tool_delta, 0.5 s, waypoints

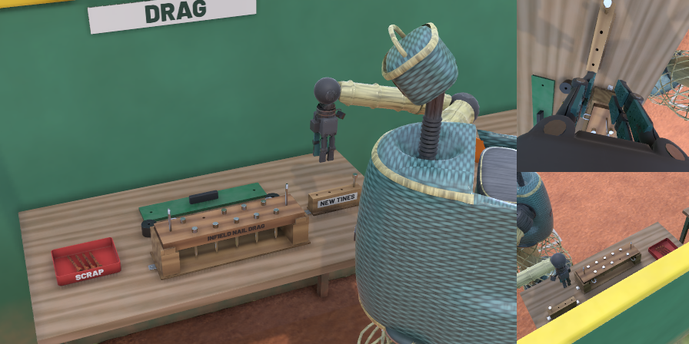R 217 1098 1986, -1 100 -1, 37 0 -93, 36. Camera 2116, 0 51 86, 100 0 0

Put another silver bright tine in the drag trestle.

R635469527500502500500
